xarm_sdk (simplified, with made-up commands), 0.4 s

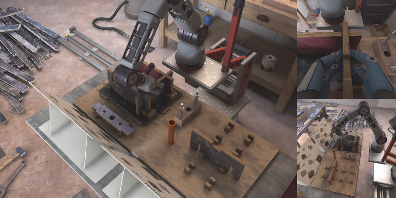R 653 88 1004, -70 1 -72, 0 100 2, 8, tips 18 -12 146, 18 12 147, -18 12 146, -18 -12 146. Camera 1382 783 1984, -48 -49 -73, -70 71 -2
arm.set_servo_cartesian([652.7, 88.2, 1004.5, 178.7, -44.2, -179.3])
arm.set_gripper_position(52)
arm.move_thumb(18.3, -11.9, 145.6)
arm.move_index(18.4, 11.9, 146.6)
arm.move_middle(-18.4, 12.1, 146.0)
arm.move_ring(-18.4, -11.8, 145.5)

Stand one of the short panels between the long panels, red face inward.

arm.set_servo_cartesian([652.7, 88.2, 1003.5, 178.7, -44.0, -179.3])
arm.set_gripper_position(65)
arm.move_thumb(18.3, -12.5, 145.1)
arm.move_index(18.4, 13.0, 146.7)
arm.move_middle(-18.4, 13.3, 146.1)
arm.move_ring(-18.4, -12.4, 145.8)
